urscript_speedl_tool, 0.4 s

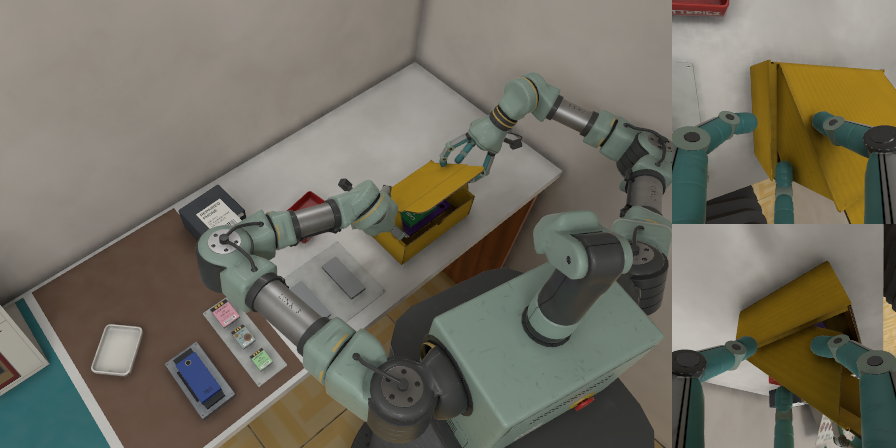R 298 1073 895, -50 86 -15, -31 -33 -89, 59, tips 0 -37 147, 32 19 147, -33 19 147. L 112 1073 739, 23 86 46, 23 -51 83, 58, tips 0 38 147, 32 -19 146, -32 -18 146. Base. Camera 1195, 0 83 56, 100 0 0

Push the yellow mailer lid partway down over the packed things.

speedl(in_tool([-0.013, -0.012, -0.020, 0.01, -0.01, -0.01]), a=5) # right
rq_move(154) # right
set_thumb([0.000, 0.000, 0.000]) # right
set_index([0.000, -0.004, -0.002]) # right
set_middle([0.003, -0.002, -0.002]) # right
speedl(in_tool([0.018, 0.004, -0.021, -0.01, 0.01, 0.01]), a=5) # left
rq_move(154) # left
set_thumb([0.000, 0.000, 0.000]) # left
set_index([0.000, 0.000, 0.000]) # left
set_middle([0.002, -0.003, -0.001]) # left
set_base([0.000, 0.000, 0.000])
